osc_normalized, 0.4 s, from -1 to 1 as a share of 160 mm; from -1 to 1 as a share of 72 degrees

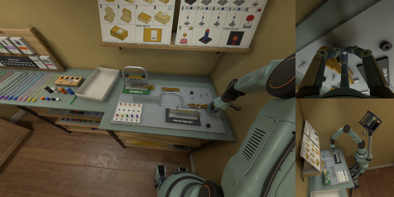R 446 -213 42, 1 -1 -100, -53 85 -1, 7, tips 0 -12 146, 10 6 145, -9 5 145. Base. Camera 46 217 665, 60 6 -80, 10 -100 0

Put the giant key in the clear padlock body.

[0.000, -0.001, -0.080, -0.019, 0.005, 0.001, 1.00, 0.000, 0.000, 0.000, 0.000, 0.000, 0.000, 0.000, 0.000, 0.000, 0.000, 0.000, 0.000]
